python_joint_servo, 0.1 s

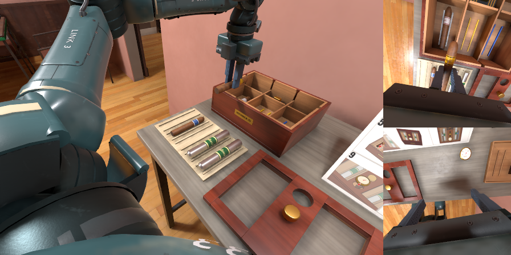R joints -5 121 35 124 -49 93 -133, 299 -280 233, 1 0 -100, 0 -100 0, 110. L joints 120 49 -114 84 -71 92 23, 509 313 152, 0 0 -100, -14 -99 0, 18. Torso joints 267. Base. Head 45 42. Camera 88 59 401, 53 53 -67, 71 -71 0
right.servo_j([-0.089, 2.115, 0.620, 2.166, -0.853, 1.622, -2.323])
right.gripper.move(0.110)
left.servo_j([2.097, 0.852, -1.988, 1.458, -1.235, 1.604, 0.395])
left.gripper.move(0.018)
torso.move(0.267)
base.move(0.000, 0.000, 0.000)
head.move(0.786, 0.733)

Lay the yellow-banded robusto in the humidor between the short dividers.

right.servo_j([-0.090, 2.115, 0.620, 2.165, -0.852, 1.622, -2.323])
left.servo_j([2.054, 0.678, -1.989, 1.272, -1.189, 1.589, 0.381])
left.gripper.move(0.017)
